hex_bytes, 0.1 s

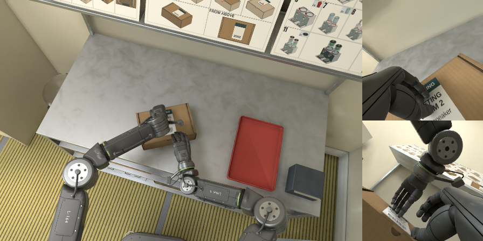R -4 1002 344, -20 59 78, -15 -81 57, 18, tips 12 24 104, 18 54 105, 4 54 105, -10 55 102, -23 56 92. L -48 1019 442, 13 99 4, 23 1 -97, 10, tips 13 -28 105, 18 -51 105, 3 -50 105, -10 -51 102, -23 -53 92. Base. Camera 1829, 2 92 39, 100 -2 0

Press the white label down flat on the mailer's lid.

6FE80A7B18428787A1C7C800800800800800800800800800800800800800800800800800800800800800CA4800800800800800800800800800800800800800800800800800800
